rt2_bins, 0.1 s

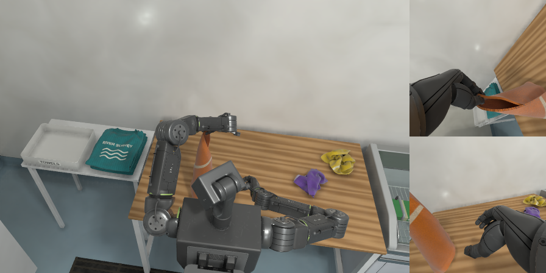R 468 -119 325, 34 68 -65, 89 -45 0, 49, tips 13 8 105, 18 70 105, 3 70 105, -11 70 102, -23 72 92. L 596 70 526, -3 48 -88, -97 -21 -8, 0, tips 12 -35 105, 19 -43 106, 4 -43 106, -11 -38 102, -24 -40 92. Base. Camera -517 -1 1651, 69 5 -72, 11 -99 3

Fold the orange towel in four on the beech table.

0 130 128 125 128 127 132 100 128 128 128 128 128 128 128 128 128 128 128 128 128 128 128 127 128 128 124 128 125 255 128 128 128 128 128 128 128 128 128 128 128 128 128 128 128 128 128 128
